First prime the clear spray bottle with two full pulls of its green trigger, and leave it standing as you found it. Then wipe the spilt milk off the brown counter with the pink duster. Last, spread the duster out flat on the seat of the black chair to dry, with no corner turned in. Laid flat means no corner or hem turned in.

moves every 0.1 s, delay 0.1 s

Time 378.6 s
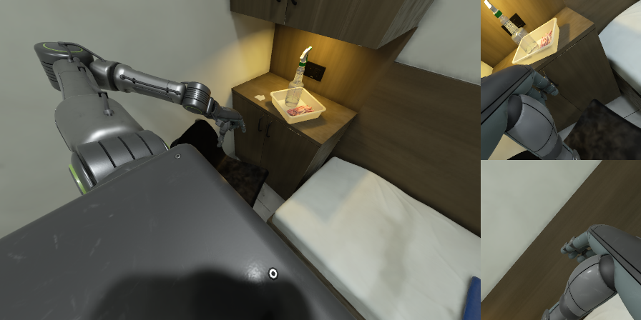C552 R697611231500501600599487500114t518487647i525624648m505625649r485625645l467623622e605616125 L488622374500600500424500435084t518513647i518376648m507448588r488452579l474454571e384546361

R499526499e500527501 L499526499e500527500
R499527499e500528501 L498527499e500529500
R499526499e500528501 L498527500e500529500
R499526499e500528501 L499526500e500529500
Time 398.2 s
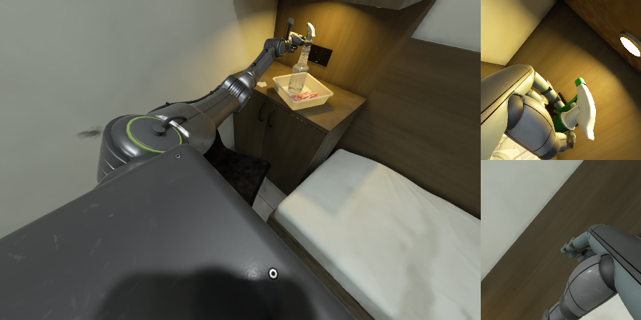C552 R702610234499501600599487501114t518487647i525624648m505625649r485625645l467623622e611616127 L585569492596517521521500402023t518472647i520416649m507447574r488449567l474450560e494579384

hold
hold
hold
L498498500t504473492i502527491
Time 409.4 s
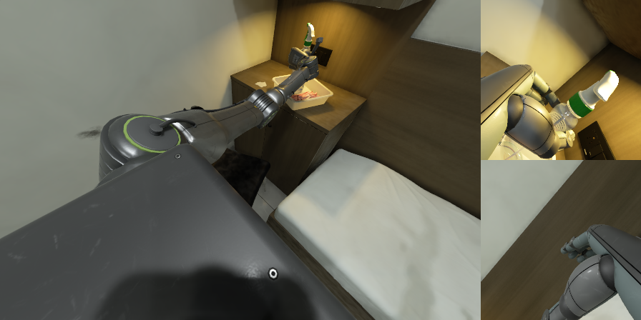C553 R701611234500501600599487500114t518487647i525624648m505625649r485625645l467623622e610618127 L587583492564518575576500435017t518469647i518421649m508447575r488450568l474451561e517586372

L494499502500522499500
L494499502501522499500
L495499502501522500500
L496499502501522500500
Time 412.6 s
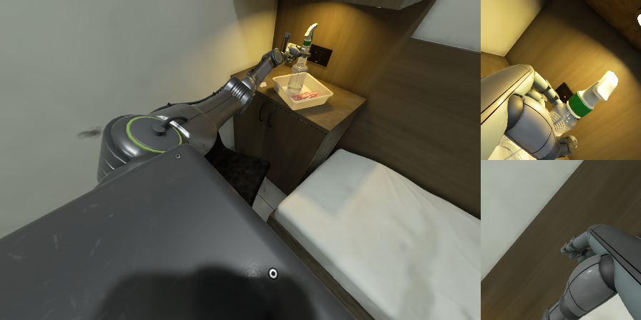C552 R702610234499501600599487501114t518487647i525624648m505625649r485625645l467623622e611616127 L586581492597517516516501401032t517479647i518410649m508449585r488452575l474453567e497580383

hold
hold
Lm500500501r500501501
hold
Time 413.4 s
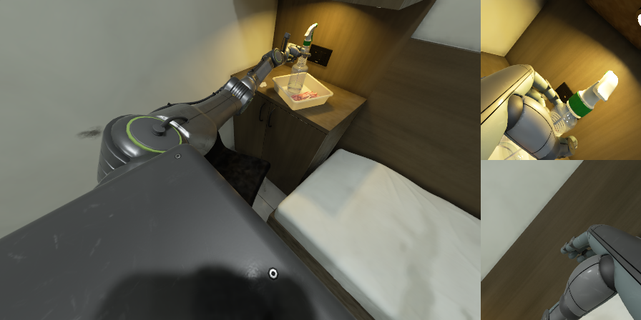C552 R702610234499501600599487501114t518487647i525624648m505625649r485625645l467623622e611616127 L586581492597517516516501401033t517480647i518410649m508448588r488452578l475454571e497580383

L499498496
hold
hold
hold
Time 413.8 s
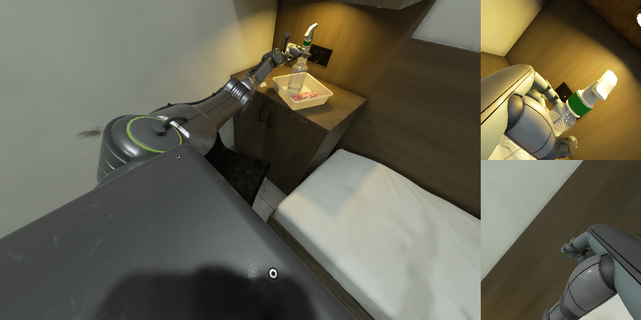C552 R702610234499501600599487501114t518487647i525624648m505625649r485625645l467623622e611616127 L587581491597517516516501401033t517480647i518410649m508448588r488452578l475454571e496580383

hold
L483498495
L468498492
L452498488502502502500
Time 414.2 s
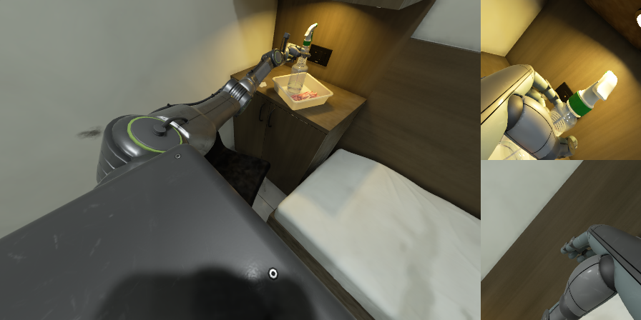C552 R701608235499501600599487501114t518487647i525624648m505625649r485625645l467623622e610615127 L583579492597517516516500401033t517480647i518410649m508448588r488452578l475454571e494580383

L446498484504504505500
L452497481508507509500
L462496478511510513500
L473496477513512515500
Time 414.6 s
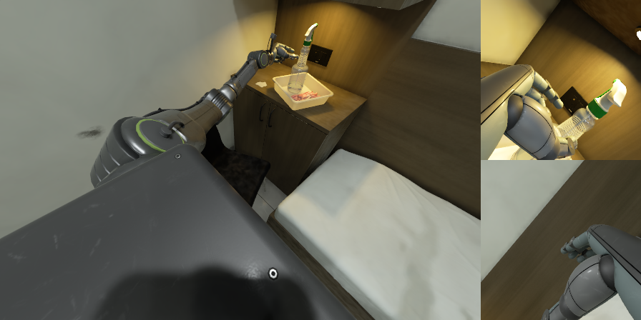C552 R702609234499501600599487501114t518487647i525624648m505625649r485625645l467623622e611616126 L569581486596523513512507401033t517480647i518409649m508448588r488452578l475454571e477591383

L479496477513513516500
L482496478513513516500
L484496479514513516500
L487497480514513516500
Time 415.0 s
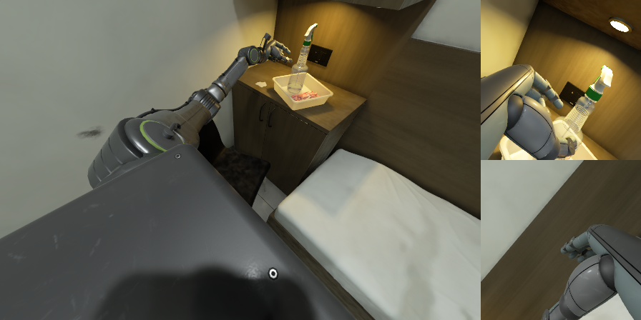C552 R702610234499501600599487501114t518487647i525624648m505625649r485625645l467623622e611616127 L562581479592539505496522402033t517480647i518409649m508448588r488452578l475454571e465592384

L492498480514513516500
L497500481513513517500
L503501481513513517500
L508502482513513516500
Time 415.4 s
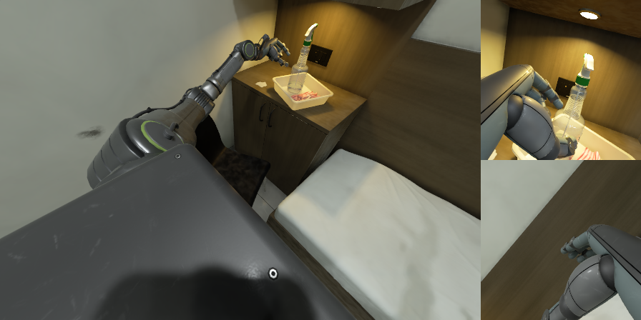C552 R702610234499501600599487501114t518487647i525624648m505625649r485625645l467623622e611616127 L559582473583555500478534409033t517480647i518409649m508448588r488452578l475454571e459590384

L511503483514512516500
L513503483514512516500
L513503483514512516500
L513504483513512516500
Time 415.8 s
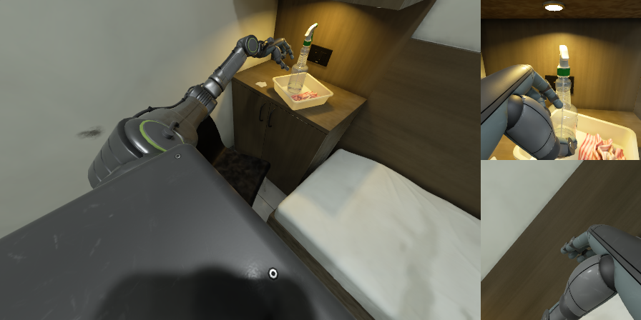C552 R702610234500501600599487501114t518487647i525624648m505625649r485625645l467623622e611616127 L562584467572570499459542419033t517480647i518409649m508448588r488452578l475454571e462588385

L513505483513512517500
L514506483513512517500
L515509483513512516500
L517515483513512516500
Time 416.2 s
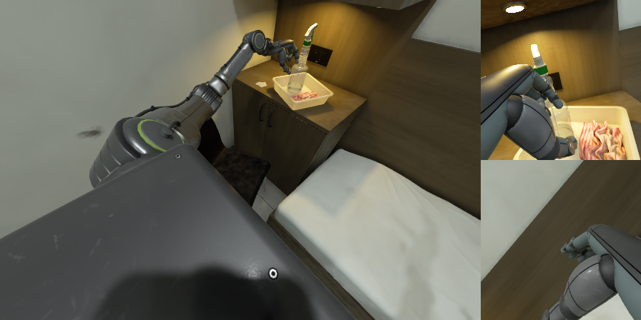C552 R702610234500501600599487501114t518487647i525624648m505625649r485625645l467623622e611616127 L566587462557582502440544433033t517480647i518409649m508448588r488452578l475454571e467587386

L519520484514512516500
L522526484514512517500
L523530485513512516500
L521528487511510514500
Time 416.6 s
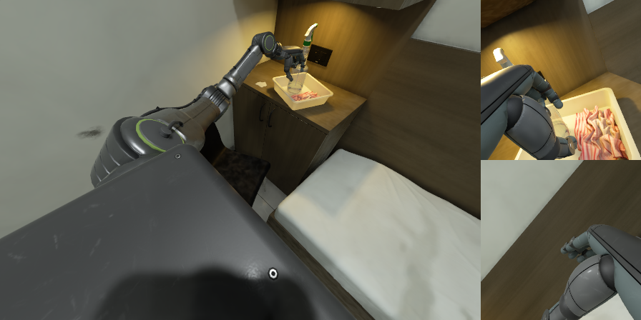C552 R702610234500501600599487501114t518487647i525624648m505625649r485625645l467623622e611616127 L572594457542590509424540449033t517480647i518409649m508448588r488452578l475454571e474588385

L517523489509508511500
L510514493506505507500
L505506496
hold
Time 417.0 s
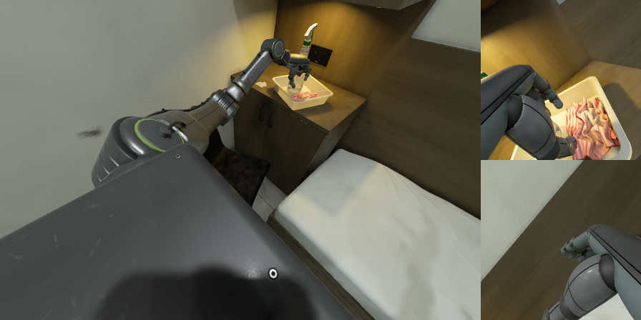C552 R702610234500501600599487501114t518487647i525624648m505625649r485625645l467623622e611616127 L577602454532594515416535459033t517480647i518409649m508448588r488452578l475454571e482591382

hold
hold
hold
hold
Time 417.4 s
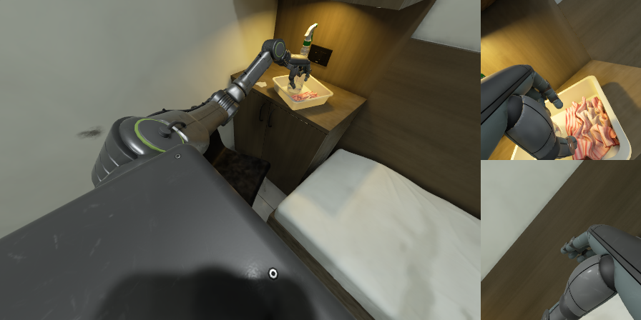C552 R702610234499501600599487501114t518487647i525624648m505625649r485625645l467623622e611616127 L578602454531594515415535460033t517480647i518409649m508448588r488452578l475454571e483591382

L499500501
hold
hold
hold
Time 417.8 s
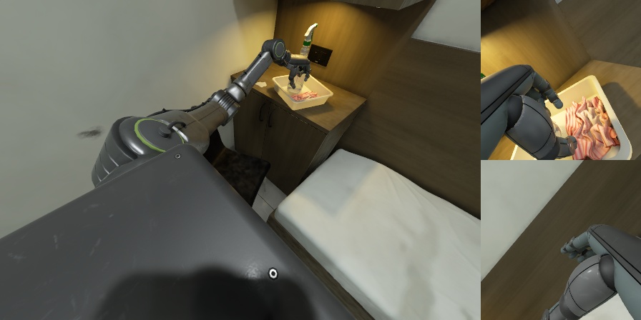C552 R702610234499501600599487501114t518487647i525624648m505625649r485625645l467623622e611616127 L578602455531594515415535460033t517480647i518409649m508448588r488452578l475454571e483591382

hold
L500505500499502504500t500497500i500503500
L502511502497504508500t500494500i500506500
L504519503495506513500t500491500i500509500
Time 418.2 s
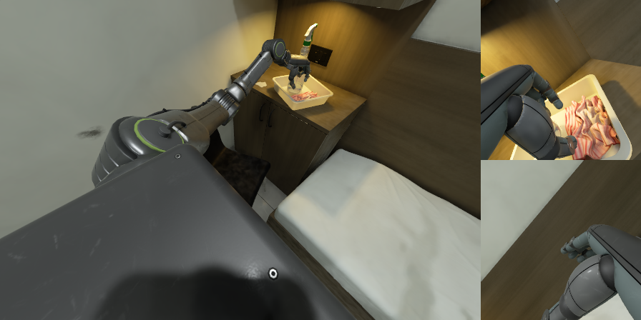C552 R702610234499501600599487501114t518487647i525624648m505625649r485625645l467623622e611616127 L578603455530594514414533460031t518478647i518411649m508448588r488452578l475454571e484591382

L505523503494506516500t500498500i500502500
L505525503494507517500t501488498i501511498m500500497r500500498l500499498
L504524502494507517500t500501500i500502500m499500500r500500501l500499500
L503525501495506514500t500499501i499502501r500500501
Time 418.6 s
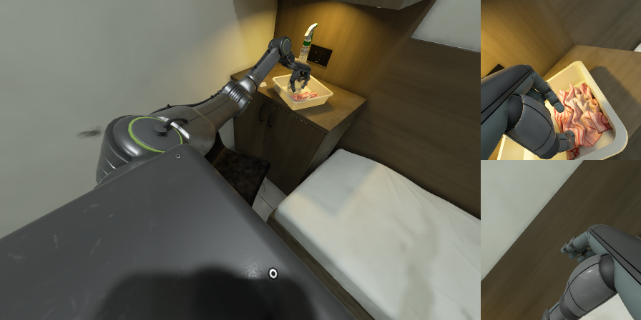C552 R702610234500501600599487501114t518487647i525624648m505625649r485625645l467623622e611616127 L579612456514599506407515465016t518468647i519421648m508448587r488452577l474453570e494583383

L502526500496505511500t500500501i499500500r500500501
L500527499497503508500t502485497i502515496m500500498r500500497l501500498
L500527499t500499500i500501500m500500501r500501500l501501500
L498525499t500498500i500500501m500500501r500500501
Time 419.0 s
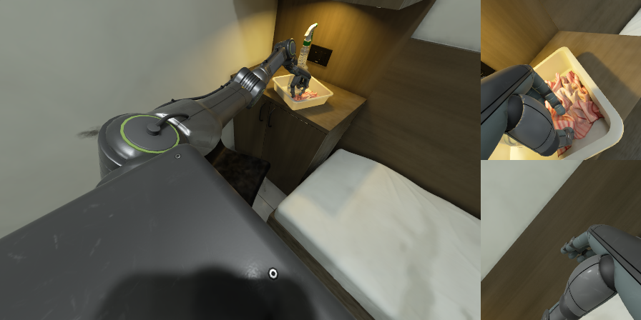C552 R701608235499501600599487501114t518487647i525624648m505625649r485625645l467623622e610615127 L578619457502600500405502470007t519462646i519428647m507448587r488452577l475453570e505570382

L498523498t499506502i499493502l500500501
L498517498
Li499497500
L498503498
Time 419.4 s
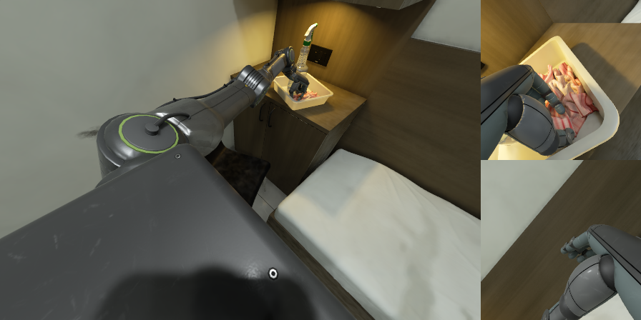C552 R701608235499501600599487501114t518487647i525624648m505625649r485625645l467623622e610615127 L578626457500600500405500470015t518467648i519422649m507448588r488452579l475453571e508568381

hold
hold
L498499498
hold
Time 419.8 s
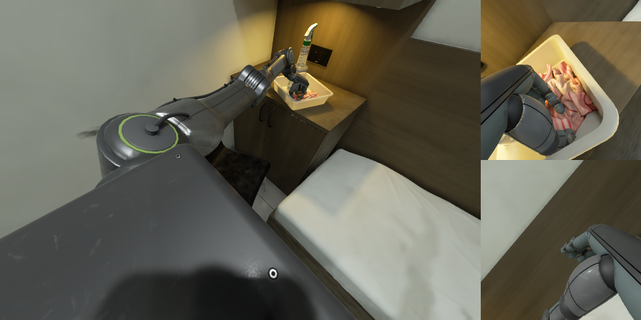C552 R702610234499501600599487501114t518487647i525624648m505625649r485625645l467623622e611616127 L579629457500600500405500470016t518468648i518421649m507448588r488452579l475453571e510569381

L498499498
L498500497
L498501497
L498502497
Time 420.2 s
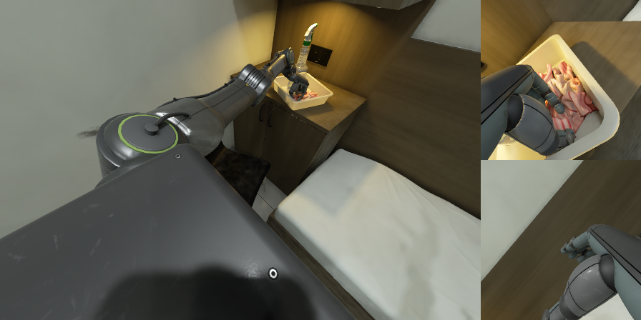C552 R702610234499501600599487501114t518487647i525624648m505625649r485625645l467623622e611616127 L580629457500600500405500470016t518468648i518421649m507448588r488452579l475453571e510569381

L497502498
hold
Lt500501500
hold
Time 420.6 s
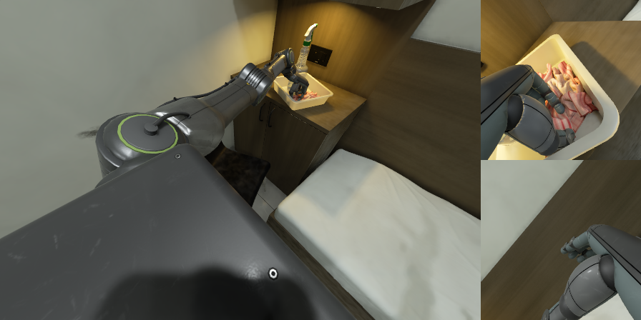C552 R702610234500501600599487501114t518487647i525624648m505625649r485625645l467623622e611616127 L580629457500600500405500470016t518468648i518421649m507448588r488452579l475453571e511568381

hold
hold
Lt500498500i500501501
Lt500495500i500504500
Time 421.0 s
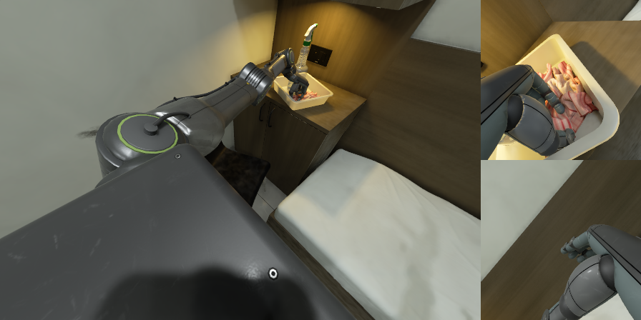C552 R702610234499501600599487501114t518487647i525624648m505625649r485625645l467623622e611616127 L580629457500600500405500470016t518468648i518421649m507448588r488452579l475453571e511568381

hold
Lt500495500i500506500
Lt500496500
Lt500496500i500505500
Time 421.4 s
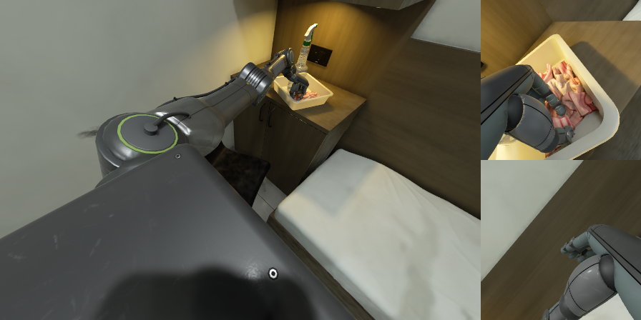C552 R702610234499501600599487501114t518487647i525624648m505625649r485625645l467623622e611616127 L580629457500600500405500470008t518463648i518426649m507448588r488452579l475453571e511568381

Lt500496500i501506500
L497501497t500496500i501506500
Lt500495500i501506500
Lt500495500i501506500
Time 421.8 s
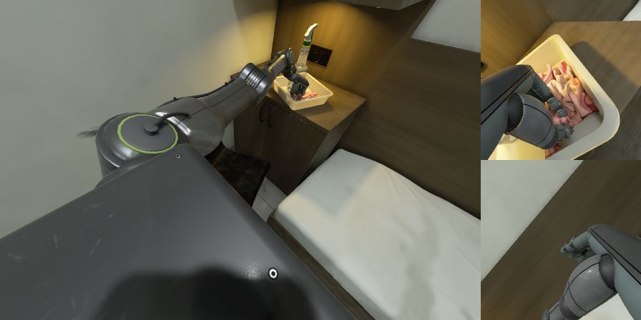C552 R702610234499501600599487501114t518487647i525624648m505625649r485625645l467623622e611616127 L580629457500600500405501470000t518458648i519432650m507448588r488452579l475453571e511568381

L497502497t500495500i501506500
Lt500495500i501507499
Lt500494500i501507498
Lt500493499
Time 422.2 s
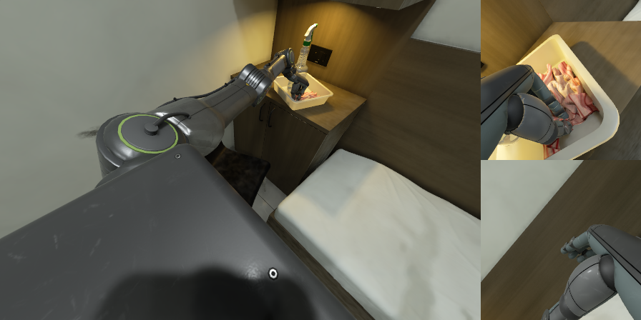C552 R702610234499501600599487501114t518487647i525624648m505625649r485625645l467623622e611616127 L580629457501600500405501470000t518455649i520436650m507448588r488452579l475453571e510568381

L497502498t501488496i502512496m500500499r500500499
Lt502474490i504525489m500500496r500500496l500500497
Lt504463483i507536482l501500497
L497501497t504462483i507537481m500500496r500500496l501499497
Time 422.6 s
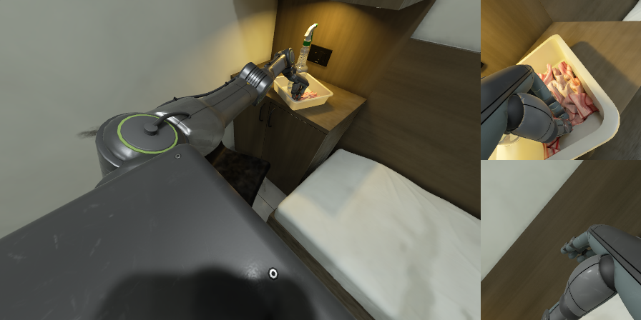C552 R702610234499501600599487501114t518487647i525624648m505625649r485625645l467623622e611616127 L580629457500600500405500470000t518454649i520437650m507448586r488452576l475453569e511568381

Lm500500496r500500497l501499497
Lr500500497
Lm500500496r500500497l500500497
Lm501500496r500499497l500500497
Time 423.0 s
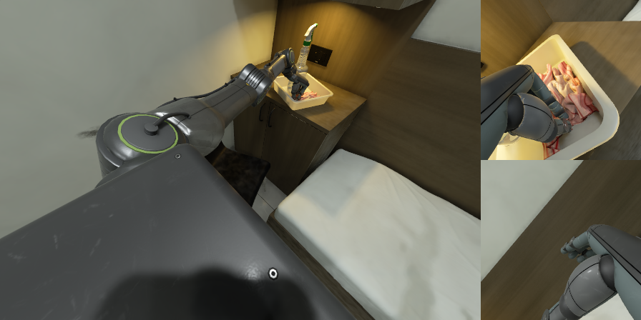C552 R702610234499501600599487501114t518487647i525624648m505625649r485625645l467623622e611616127 L580629457500600500405500470000t518453649i519437650m507448581r488452572l475452566e511568381

L497501498r500499497
Lm500500497r500499497l500499497
Lm500499497
Lr499499498
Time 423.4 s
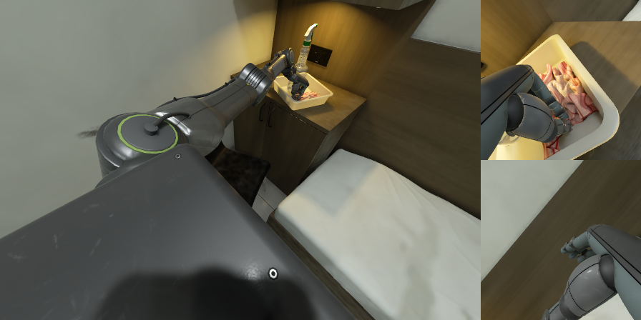C552 R702610234499501600599487501114t518487647i525624648m505625649r485625645l467623622e611616127 L580629457500600500405500470000t518453649i519437650m508448577r489451569l475452562e511568381

Lm500499498r499498499l500499499
L498493498m500499499r499498499
L500482498r500498499
L502470499
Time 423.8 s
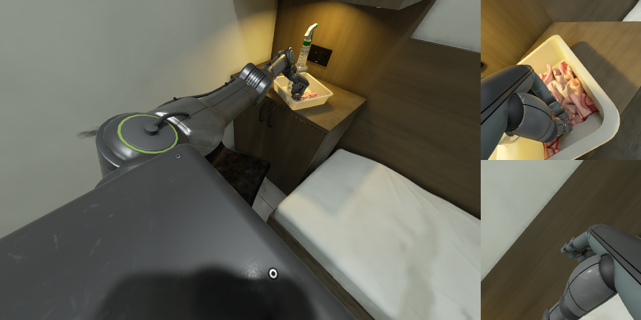C552 R702610234499501600599487501114t518487647i525624648m505625649r485625645l467623622e611616127 L580628457500600500405500470000t518453649i519437650m508446574r488449567l474451561e511568381

L503461499
L504460499
L504464499
L502474498
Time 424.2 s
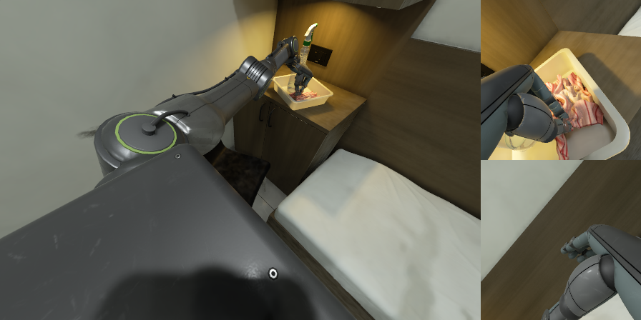C552 R702610234499501600599487501114t518487647i525624648m505625649r485625645l467623622e611616127 L582617457500600500405500470000t518453649i519437650m508446574r488449567l474451560e511563381

hold
hold
hold
hold
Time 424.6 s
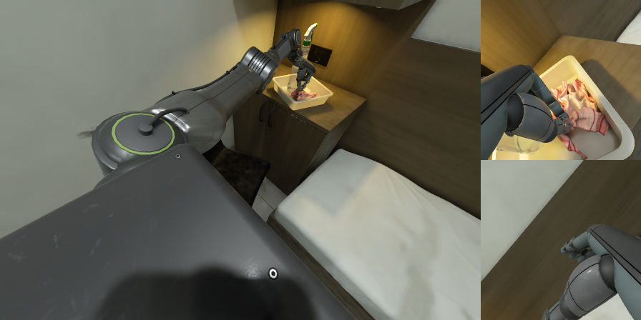C552 R702610234499501600599487501114t518487647i525624648m505625649r485625645l467623622e611616127 L582612458500600500405500470000t518453649i519437650m508446574r488449567l474451560e513557381

hold
hold
hold
hold
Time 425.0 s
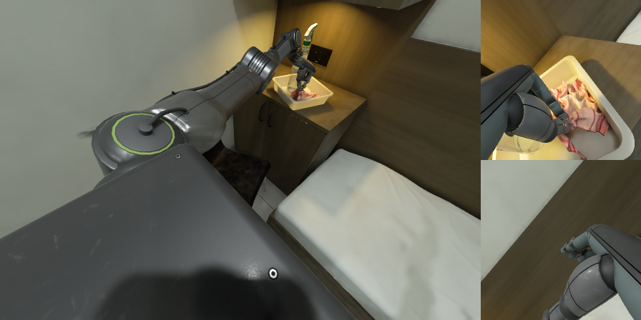C552 R701608235499501600599487501114t518487647i525624648m505625649r485625645l467623622e610615127 L581610458500600500405500470000t518453649i519437650m508446574r488449567l474451560e512555382

hold
hold
hold
L497495498501500497500
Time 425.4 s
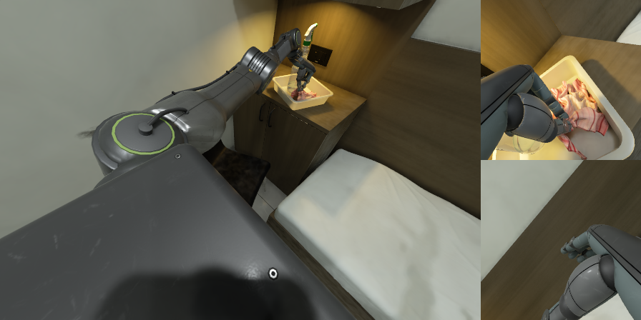C552 R701608235499501600599487501114t518487647i525624648m505625649r485625645l467623622e610615127 L581610458500600500405500470000t518453649i519437650m508446574r488449567l474451560e512555382

L497492497502500495500
L496491497503499493500
L496488497504499490500
L496483498505498485500
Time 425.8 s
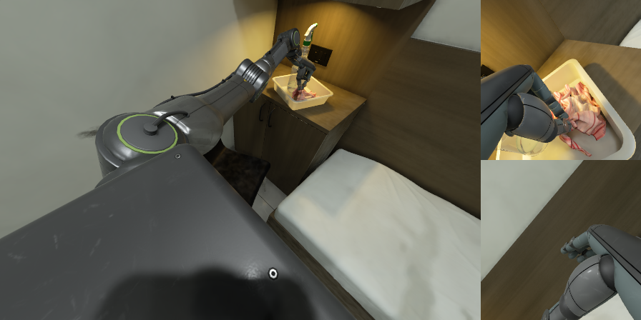C552 R701608235499501600599487501114t518487647i525624648m505625649r485625645l467623622e610615127 L581608458505600503405506470000t517453649i519437650m508446574r488449567l474451560e507564383

L496478498506498481500
L495476497506498479500
L495475497507498478500
L496475497507498477500
